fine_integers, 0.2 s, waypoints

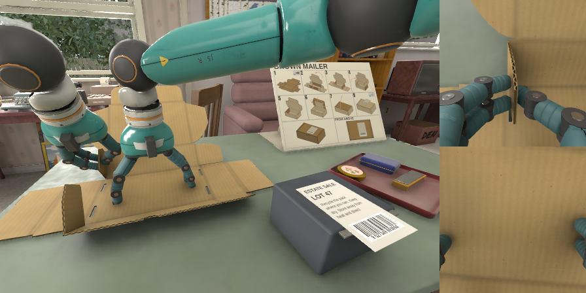R 544 20 17, 11 2 -99, 18 -98 1, 126, tips 0 -73 145, 12 70 146, -12 73 146. L 614 134 61, 55 1 -83, 0 -100 -1, 0, tips 0 8 144, 12 -9 145, -12 -7 143. Base. Camera 192 -24 249, 89 -24 -39, -26 -97 0
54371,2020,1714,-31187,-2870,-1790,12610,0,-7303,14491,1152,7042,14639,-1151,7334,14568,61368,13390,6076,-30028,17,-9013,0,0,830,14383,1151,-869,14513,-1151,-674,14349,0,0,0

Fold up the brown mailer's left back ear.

54244,1714,150,-31160,-3062,-1726,11281,0,-6202,14792,1152,6989,14644,-1151,5586,15068,62145,13423,6644,-30196,16,-8395,0,0,799,14219,1151,-1014,14413,-1152,-678,14352,-13,3,1
